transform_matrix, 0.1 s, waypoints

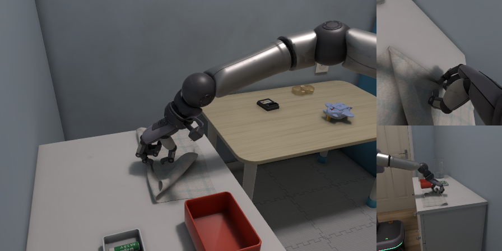R 532 -467 791, -4 1 -100, 93 -37 -4, 7, tips 14 26 90, 15 53 92, 5 37 63, -8 34 56. Camera 655 128 1240, -27 -82 -50, -95 31 0
matrix: 0.369 0.929 -0.036 0.532 0.930 -0.368 0.015 -0.467 0.000 -0.039 -0.999 0.791; gripper: 0.007; thumb: 0.014 0.026 0.090; index: 0.015 0.053 0.092; middle: 0.005 0.037 0.063; ring: -0.008 0.034 0.056

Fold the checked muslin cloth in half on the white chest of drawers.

matrix: 0.377 0.925 -0.034 0.533 0.926 -0.377 0.014 -0.467 0.000 -0.037 -0.999 0.784; index: 0.015 0.053 0.091
